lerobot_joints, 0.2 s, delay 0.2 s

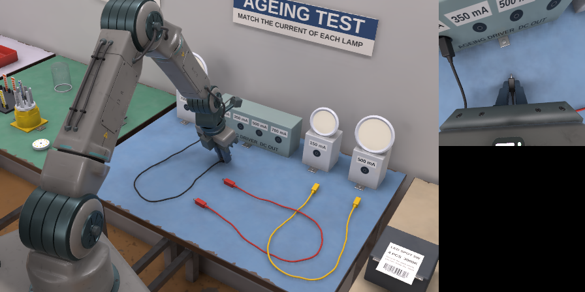R joints -34 44 -9 101 -2 16 23, 601 245 15, 34 4 -94, 13 -99 0, 12. Torso joints 487. Base. Camera -138 -690 843, 51 66 -55, 80 -60 2
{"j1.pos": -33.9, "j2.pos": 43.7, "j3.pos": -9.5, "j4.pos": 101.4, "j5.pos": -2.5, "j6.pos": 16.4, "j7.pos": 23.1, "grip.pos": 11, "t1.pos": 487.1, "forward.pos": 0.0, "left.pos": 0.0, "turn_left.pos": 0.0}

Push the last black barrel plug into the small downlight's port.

{"j1.pos": -30.7, "j2.pos": 38.9, "j3.pos": -8.1, "j4.pos": 102.1, "j5.pos": -3.2, "j6.pos": 20.1, "j7.pos": 19.8, "grip.pos": 0, "t1.pos": 487.1, "forward.pos": 0.3, "left.pos": 0.0, "turn_left.pos": 0.0}
